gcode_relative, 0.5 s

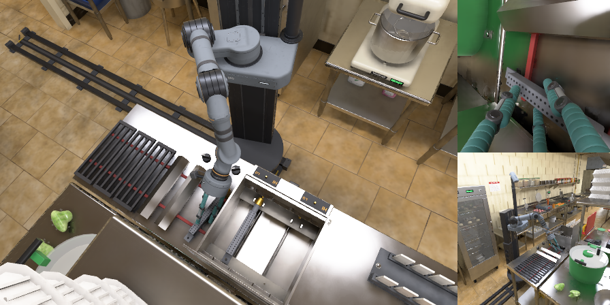R 665 -19 912, 63 -22 -74, -68 -62 -39, 47. Base. Camera 904 242 2072, -41 -18 -89, -26 96 -8

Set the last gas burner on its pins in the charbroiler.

G91 G1 X0.0 Y0.0 Z0.0 A0.0 B0.0 C0.0 S23.6
